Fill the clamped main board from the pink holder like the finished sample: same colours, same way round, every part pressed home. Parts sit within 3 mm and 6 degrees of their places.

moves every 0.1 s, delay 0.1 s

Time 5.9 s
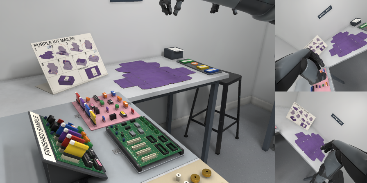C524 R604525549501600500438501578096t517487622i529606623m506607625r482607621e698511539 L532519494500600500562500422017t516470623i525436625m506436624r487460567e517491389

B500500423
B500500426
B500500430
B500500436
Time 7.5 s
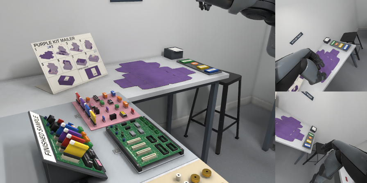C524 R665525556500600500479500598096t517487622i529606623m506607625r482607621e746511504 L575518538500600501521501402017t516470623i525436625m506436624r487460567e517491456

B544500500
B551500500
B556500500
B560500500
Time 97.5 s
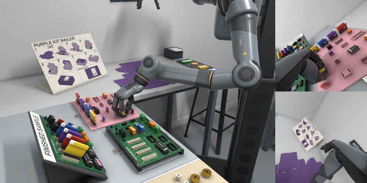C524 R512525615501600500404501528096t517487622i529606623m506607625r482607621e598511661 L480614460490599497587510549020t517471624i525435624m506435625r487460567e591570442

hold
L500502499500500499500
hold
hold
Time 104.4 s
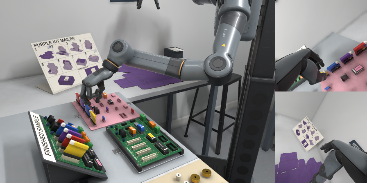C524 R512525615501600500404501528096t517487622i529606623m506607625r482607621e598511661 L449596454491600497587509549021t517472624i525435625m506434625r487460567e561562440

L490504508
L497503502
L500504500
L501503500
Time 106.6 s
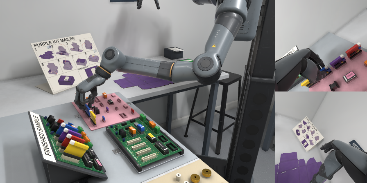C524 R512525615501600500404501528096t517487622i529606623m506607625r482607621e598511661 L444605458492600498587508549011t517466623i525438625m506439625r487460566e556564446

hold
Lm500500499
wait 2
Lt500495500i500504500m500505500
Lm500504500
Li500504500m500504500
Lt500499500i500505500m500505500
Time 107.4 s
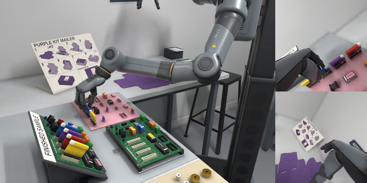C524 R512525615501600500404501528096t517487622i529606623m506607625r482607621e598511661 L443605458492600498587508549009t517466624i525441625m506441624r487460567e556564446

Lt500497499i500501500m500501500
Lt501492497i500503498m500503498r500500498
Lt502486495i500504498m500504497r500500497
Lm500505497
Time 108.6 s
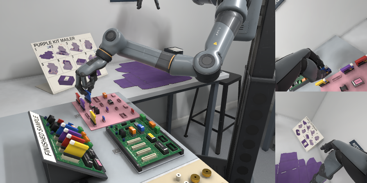C524 R512526615501600500404501528096t517487622i529606623m506607625r482607621e598511661 L447586454492600497579508561003t517463623i524443624m506443624r487460560e555561442

L539493458500463499500
L539498457500462499500e510506501
L539502458499462499500r500499499e509505501
L540505458499462499500e508506503
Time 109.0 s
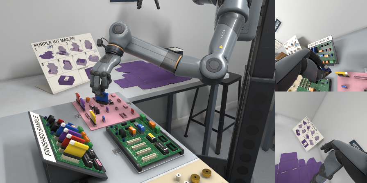C524 R512525615501600500404501528096t517487622i529606623m506607625r482607621e598511661 L464582436494600495538507592003t517463623i524443624m506443624r487459557e561564442

L539509457500462499500e506511513
L538512457500462500500e498524541
L536520462499465499500e494524548
L533531469499469498500e497514533
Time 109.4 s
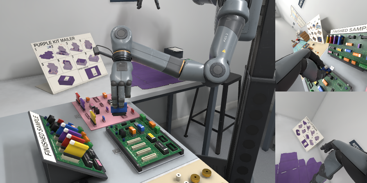C524 R512525615501600500404501528096t517487622i529606623m506607625r482607621e598511661 L480584418496600494484506598003t517463623i524443624m506443624r486458556e563570450

L523530477499478499500e498507520
L512524487499489499500e498506517
L505516495499496500500e498505515
L501509500e499503511
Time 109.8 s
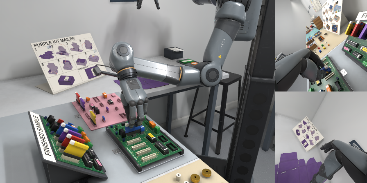C524 R512525615501600500404501528096t517487622i529606623m506607625r482607621e598511661 L491595407500600493453506588003t517463623i524443624m506443624r486458556e561574461

L500505501e499501507
L500503500
L500502500
hold
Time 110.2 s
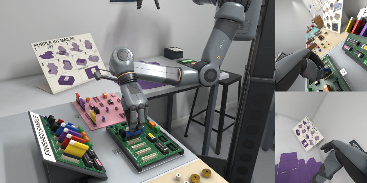C524 R512525615501600500404501528096t517487622i529606623m506607625r482607621e598511661 L491598407500600493452506587003t517463623i524443624m506443624r486458556e561575464

hold
hold
L500501501499500499500
L500501501498500498500e496501506
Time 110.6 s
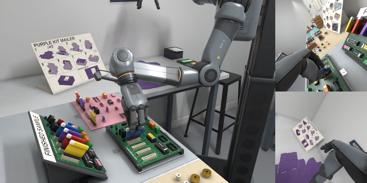C524 R512525615501600500404501528096t517487622i529606623m506607625r482607621e598511661 L491598407500600493452506587003t517463623i524443624m506443624r486458556e561575464

L499501501e495501508
L499502501e497501507
L500503500e499500504
L501503500
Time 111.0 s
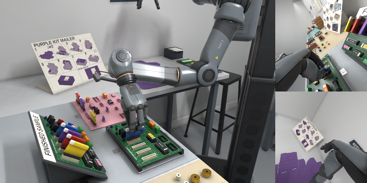C524 R512525615501600500404501528096t517487622i529606623m506607625r482607621e598511661 L491599407501600491452509587003t517463623i524443624m506443624r486458556e560576467

L501502500
L500503500
L500503500
L500503500
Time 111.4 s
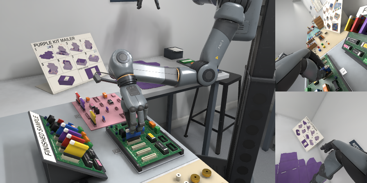C524 R512525615501600500404501528096t517487622i529606623m506607625r482607621e598511661 L491600407501600491452509587003t517463623i524443624m506443624r486458556e560576467

L500503500
hold
L500503500
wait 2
L500505500t503482493i499510496m500508496r500500501
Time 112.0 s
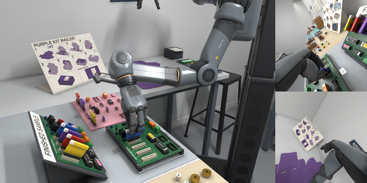C524 R512525615501600500404501528096t517487622i529606623m506607625r482607621e598511661 L491600408501600491452509587003t517463623i524443624m506443624r486458556e560576467

L500507500t504475489i499513494m500512494
L501509500
L500511499500500499500i499513495r500499500
L500511499
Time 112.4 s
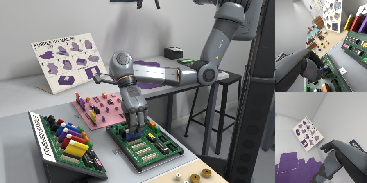C524 R512525615501600500404501528096t517487622i529606623m506607625r482607621e598511661 L491601408501600490452509587002t517462623i524443624m506444623r486458557e560576468

L500511499
hold
hold
L500507499
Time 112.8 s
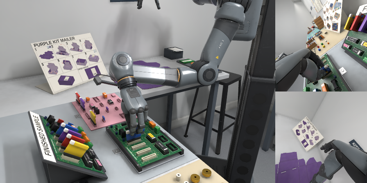C524 R512525615501600500404501528096t517487622i529606623m506607625r482607621e598511661 L491602408501599489452510587002t517462622i524443624m506444623r486457557e560576468

L500503500
L500501500
L500500499
L500499500
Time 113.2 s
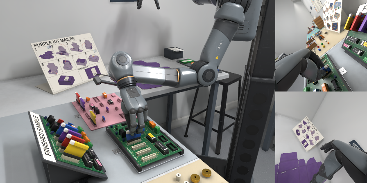C524 R512525615501600500404501528096t517487622i529606623m506607625r482607621e598511661 L491602408502600490452509587002t517462623i524443624m506443624r486457557e560576468

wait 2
Lt502487495i499507497m500506497
Lt500499500i500501500m500501500
Lt500501500i500499500m500499500
Lt500501500i500498500m500498500
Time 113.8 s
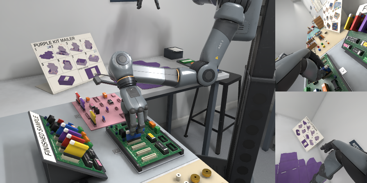C524 R512525615501600500404501528096t517487622i529606623m506607625r482607621e598511661 L491601407502600490452509587004t517463623i524442624m506443624r486457557e560576468

Lt500501500i500498500m500498500
Lt500501500i500498500
Lm500499500
hold
L500495500t500502500r500501503
L500486500m500499500r500502506e494499506
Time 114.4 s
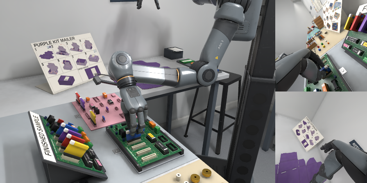C524 R512525615501600500404501528096t517487622i529606623m506607625r482607621e598511661 L491601408502600490452509587009t517465623i525439624m506440624r486457557e560576468

L495477505500504500500t500502500i500499500r500503507e489499515
L486472516500511500500m500499500r500502506e489499518
L476474528500519500500r500501504
L467481538500526500500e500501505
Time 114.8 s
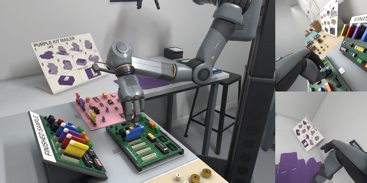C524 R512525615501600500404501528096t517487622i529606623m506607625r482607621e598511661 L487591412501600490462509592012t516467623i525439624m506439624r487460565e556575472

L463488545500531500500e502501503
L461493547500533500500r500500501e501501505
L460497548501533500500e499500507
L460499548501533500500e497500506
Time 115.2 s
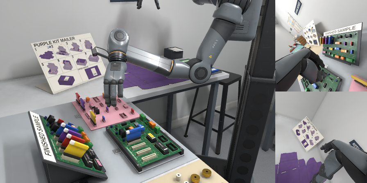C524 R512525615501600500404501528096t517487622i529606623m506607625r482607621e598511661 L471586431497599490506510599012t516467623i525439624m506439624r487460566e556576475

L459501549501534500500e496499504
L459504548501534501500
L460507547501533501500
L461510547501533500500
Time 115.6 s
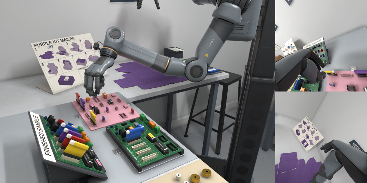C524 R512525615501600500404501528096t517487622i529606623m506607625r482607621e598511661 L453587451493600493553510584012t516467623i525439624m506439624r487460567e554575477

L463514544501531500500
L467520539501527501500
L477521528501520501500
L487518516501512500500
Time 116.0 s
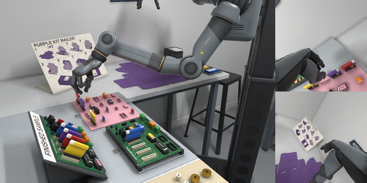C524 R512525615501600500404501528096t517487622i529606623m506607625r482607621e598511661 L439592467491600496580509559012t516467623i525439624m506439624r487460567e549573478

L495512506
L499508502501501501500
L501506500
hold
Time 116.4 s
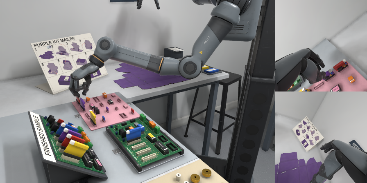C524 R512525615501600500404501528096t517487622i529606623m506607625r482607621e598511661 L435598472491600497586509550012t516467623i525439624m506439624r487460567e549572478

hold
L500501500
hold
hold
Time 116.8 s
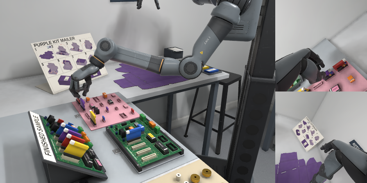C524 R512525615501600500404501528096t517487622i529606623m506607625r482607621e598511661 L435599472491600498586509550012t516467623i525439624m506439624r487460567e549573478

hold
L500506499
L501512499
L501513500
L501510500
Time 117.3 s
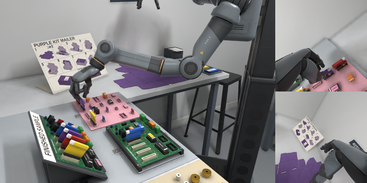C524 R512525615501600500404501528096t517487622i529606623m506607625r482607621e598511661 L436602472491600498586509550012t516467623i525439624m506439624r487460567e550573478

L501506500
L500504500
hold
L500501500
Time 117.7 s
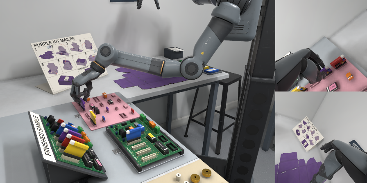C524 R512525615501600500404501528096t517487622i529606623m506607625r482607621e598511661 L436605472491600498586509550012t516467623i525439624m506439624r487460567e550573478

hold
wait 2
Lt500497500i500504500m500504500
hold
Li500505500m500504500
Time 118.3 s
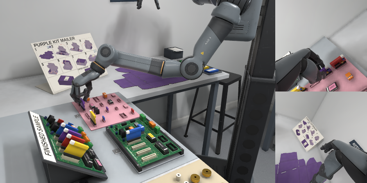C524 R512525615501600500404501528096t517487622i529606623m506607625r482607621e598511661 L436605472490600498586509550009t517466623i525440625m506441624r487460567e551573478

Lt500497500i500505500m500505500
Lt500502500i500505500m500500501
Lt501497499i500501499m500501499
Lt501491497i500502498m500502498r500500497
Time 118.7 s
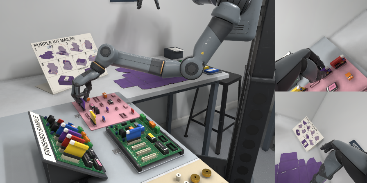C524 R512525615501600500404501528096t517487622i529606623m506607625r482607621e598511661 L436605472490600498586510550006t516467624i524444625m506443625r487460567e550573478

L500501500t502485496i500504498m500505497
L500496500t501488496r500500497
L501486500i500506498r500500497
L505475494500497500500m500506498r500500497
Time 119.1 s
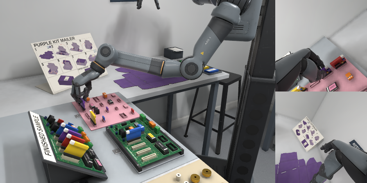C524 R512525615501600500404501528096t517487622i529606623m506607625r482607621e598511661 L436604472491600498586509550003t517463623i524443625m506443624r487460564e550573478

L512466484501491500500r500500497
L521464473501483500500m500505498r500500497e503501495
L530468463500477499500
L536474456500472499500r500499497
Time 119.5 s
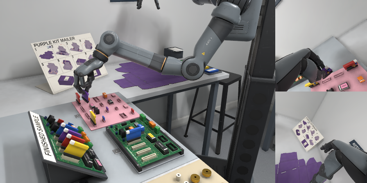C524 R512525615501600500404501528096t517487622i529606623m506607625r482607621e598511661 L442590464491600497576509564003t516464623i524444624m506444624r487460560e551573477

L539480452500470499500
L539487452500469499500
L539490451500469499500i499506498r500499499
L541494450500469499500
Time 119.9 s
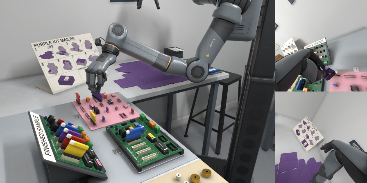C524 R512525615501600500404501528096t517487622i529606623m506607625r482607621e598511661 L459583444493600495542508590002t516463622i524443624m506445624r487459557e554575476

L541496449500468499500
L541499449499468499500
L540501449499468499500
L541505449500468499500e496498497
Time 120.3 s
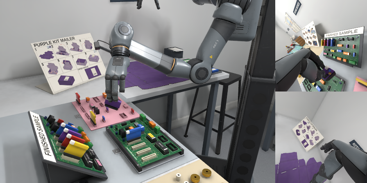C524 R512525615501600500404501528096t517487622i529606623m506607625r482607621e598511661 L477581423496600493498507600002t516462622i524443625m506445624r487458557e556575474

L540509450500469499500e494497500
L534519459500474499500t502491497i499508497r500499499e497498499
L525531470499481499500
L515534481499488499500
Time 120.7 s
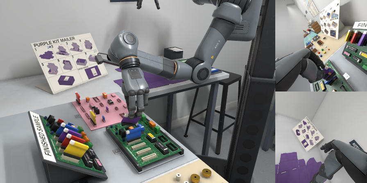C524 R512525615501600500404501528096t517487622i529606623m506607625r482607621e598511661 L493587404499600493458506591002t516462622i524443625m506445624r486458556e555574472

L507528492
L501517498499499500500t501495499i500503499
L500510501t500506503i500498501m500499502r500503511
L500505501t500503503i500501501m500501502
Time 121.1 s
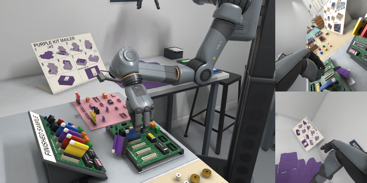C524 R512525615501600500404501528096t517487622i529606623m506607625r482607621e598511661 L495597400500600493452507587000t517458621i524447623m506448623r486457556e557575472

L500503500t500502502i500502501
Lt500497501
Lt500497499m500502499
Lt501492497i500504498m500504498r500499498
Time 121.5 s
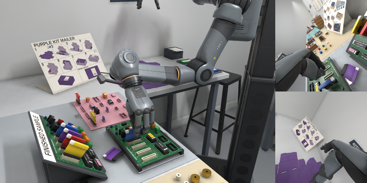C524 R512525615501600500404501528096t517487622i529606623m506607625r482607621e598511661 L495598400500600492452507587000t517460624i524447625m506448625r487460567e557576473

Lt502487495i499507497m500506497r500500497
Lt501495499i500503499m500502499r500500497
Lt500497500i500502500m500501500r500500497
L500495500500501500500t500501500i500499500m500497501
